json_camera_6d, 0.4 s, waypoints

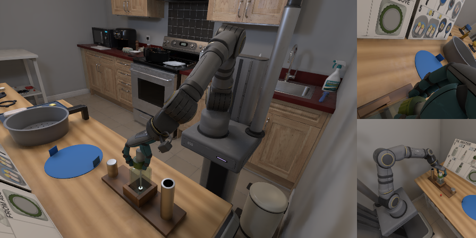R -113 126 526, -7 89 46, -96 -17 20, 30, tips 18 19 104, 17 59 105, 4 64 105. Base. Camera 500, 7 -89 -46
{"arm": {"position": [-0.113, 0.126, 0.526], "rotation": [-0.255, 0.426, -0.868, -0.965, -0.174, 0.198], "gripper": 0.030, "thumb": [0.018, 0.019, 0.104], "index": [0.017, 0.059, 0.105], "middle": [0.004, 0.064, 0.105]}, "base": [0.000, 0.000, 0.000]}

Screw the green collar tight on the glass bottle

{"arm": {"position": [-0.114, 0.125, 0.527], "rotation": [-0.256, 0.427, -0.867, -0.964, -0.175, 0.199], "gripper": 0.031, "thumb": [0.012, 0.017, 0.104], "index": [0.017, 0.061, 0.105], "middle": [0.003, 0.061, 0.104]}, "base": [0.000, 0.000, 0.000]}
